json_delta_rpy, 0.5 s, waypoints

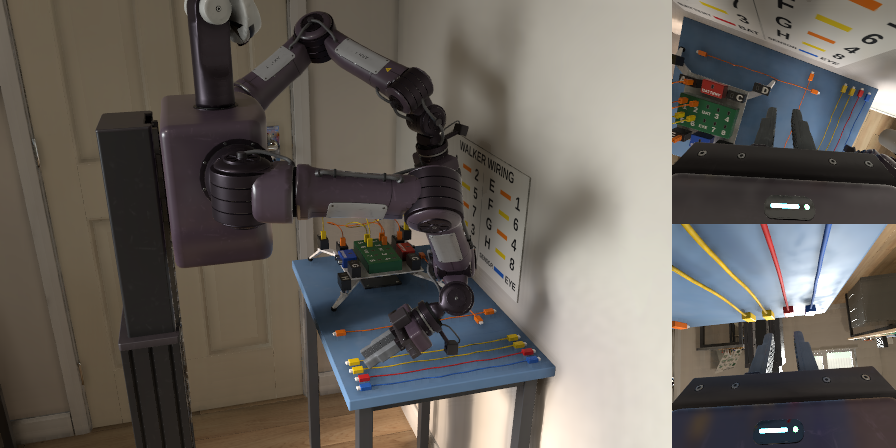R 307 -136 47, -84 6 -54, -8 -100 0, 25. L 551 97 266, 27 5 -96, 24 -97 1, 19. Base. Camera -3 -1181 789, 21 90 -38, 97 -24 -2

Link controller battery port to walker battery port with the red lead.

{"right": {"position": {"x": -0.1, "y": -6.6, "z": -0.9}, "rotation": {"roll": 0.3, "pitch": 0.0, "yaw": -0.1}}, "left": {"position": {"x": -0.7, "y": -8.4, "z": 1.0}, "rotation": {"roll": 0.5, "pitch": 0.0, "yaw": -0.1}}, "base": {"forward": 0.1, "left": -0.5, "turn_left": -0.1}}
